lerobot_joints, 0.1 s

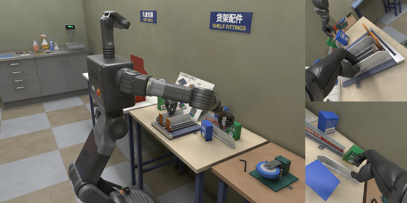R joints 79 50 -105 87 42 -41 68, 576 -295 100, 7 0 -100, 100 -5 7, 22, tips 15 28 124, 24 65 126, 7 66 125, -10 40 66, -21 39 59. L joints 58 40 -80 89 99 -49 -54, 439 87 69, 1 -8 -100, -5 100 -8, 0, tips 15 -40 123, 25 -51 125, 6 -53 125, -10 -43 56, -22 -42 51. Torso joints 375. Base. Camera -423 -1198 786, 45 81 -37, 87 -49 -2
{"right_j1.pos": 79.2, "right_j2.pos": 50.5, "right_j3.pos": -104.8, "right_j4.pos": 87.4, "right_j5.pos": 42.0, "right_j6.pos": -41.3, "right_j7.pos": 67.8, "right_grip.pos": 23, "right_thumb_x.pos": 15.0, "right_thumb_y.pos": 28.5, "right_thumb_z.pos": 124.1, "right_index_x.pos": 23.9, "right_index_y.pos": 65.5, "right_index_z.pos": 125.6, "right_middle_x.pos": 6.6, "right_middle_y.pos": 65.8, "right_middle_z.pos": 125.2, "right_ring_x.pos": -10.1, "right_ring_y.pos": 40.5, "right_ring_z.pos": 66.0, "right_little_x.pos": -21.1, "right_little_y.pos": 39.3, "right_little_z.pos": 59.2, "left_j1.pos": 58.3, "left_j2.pos": 39.9, "left_j3.pos": -79.5, "left_j4.pos": 88.5, "left_j5.pos": 98.9, "left_j6.pos": -49.0, "left_j7.pos": -54.1, "left_grip.pos": 0, "left_thumb_x.pos": 14.9, "left_thumb_y.pos": -39.7, "left_thumb_z.pos": 123.3, "left_index_x.pos": 24.8, "left_index_y.pos": -51.5, "left_index_z.pos": 125.4, "left_middle_x.pos": 5.7, "left_middle_y.pos": -52.9, "left_middle_z.pos": 124.9, "left_ring_x.pos": -10.2, "left_ring_y.pos": -42.9, "left_ring_z.pos": 56.2, "left_little_x.pos": -21.9, "left_little_y.pos": -41.6, "left_little_z.pos": 51.2, "t1.pos": 375.4, "forward.pos": 0.0, "left.pos": 0.0, "turn_left.pos": 0.0}

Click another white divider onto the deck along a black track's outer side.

{"right_j1.pos": 79.3, "right_j2.pos": 50.6, "right_j3.pos": -104.8, "right_j4.pos": 87.6, "right_j5.pos": 41.9, "right_j6.pos": -41.3, "right_j7.pos": 67.8, "right_grip.pos": 23, "right_thumb_x.pos": 15.1, "right_thumb_y.pos": 28.7, "right_thumb_z.pos": 124.2, "right_index_x.pos": 24.0, "right_index_y.pos": 65.5, "right_index_z.pos": 125.6, "right_middle_x.pos": 6.6, "right_middle_y.pos": 65.8, "right_middle_z.pos": 125.2, "right_ring_x.pos": -10.2, "right_ring_y.pos": 40.2, "right_ring_z.pos": 65.3, "right_little_x.pos": -21.5, "right_little_y.pos": 39.3, "right_little_z.pos": 58.5, "left_j1.pos": 58.1, "left_j2.pos": 40.2, "left_j3.pos": -79.0, "left_j4.pos": 88.8, "left_j5.pos": 99.5, "left_j6.pos": -49.1, "left_j7.pos": -54.5, "left_grip.pos": 0, "left_thumb_x.pos": 17.0, "left_thumb_y.pos": -55.2, "left_thumb_z.pos": 117.1, "left_index_x.pos": 20.8, "left_index_y.pos": -40.5, "left_index_z.pos": 120.4, "left_middle_x.pos": 5.3, "left_middle_y.pos": -45.4, "left_middle_z.pos": 120.7, "left_ring_x.pos": -10.6, "left_ring_y.pos": -42.4, "left_ring_z.pos": 55.8, "left_little_x.pos": -21.2, "left_little_y.pos": -40.9, "left_little_z.pos": 51.8, "t1.pos": 375.4, "forward.pos": 0.0, "left.pos": 0.0, "turn_left.pos": 0.0}
